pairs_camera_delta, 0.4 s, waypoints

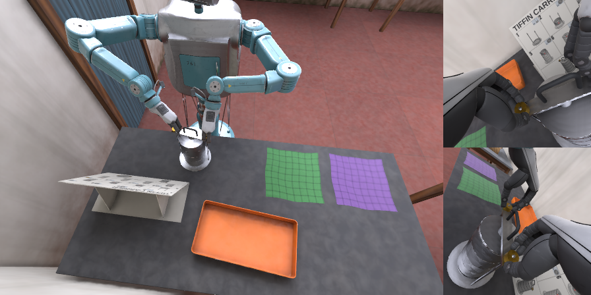R -209 -86 902, 9 53 84, 72 55 -42, 25, tips 15 27 124, 21 67 125, 4 67 125. L -67 -52 884, -12 48 87, 4 -87 49, 18, tips 15 -31 123, 21 -64 125, 4 -64 124. Base. Camera 965, 2 -51 -86

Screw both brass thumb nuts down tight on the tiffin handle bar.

R: position x=+0 y=+1 z=+0 rotation rx=+0.3 ry=+0.9 rz=+1.5 grip=-20 thumb thumb_x=+1 thumb_y=+15 thumb_z=-4 index index_x=+0 index_y=-8 index_z=-1 middle middle_x=-1 middle_y=-6 middle_z=-1 | L: position x=+0 y=+1 z=+0 rotation rx=-0.2 ry=+1.0 rz=+1.4 grip=-15 thumb thumb_x=+2 thumb_y=-20 thumb_z=-6 index index_x=+0 index_y=+14 index_z=-4 middle middle_x=+0 middle_y=+5 middle_z=-1 | base forward=+0 left=+0 turn_left=+0.0
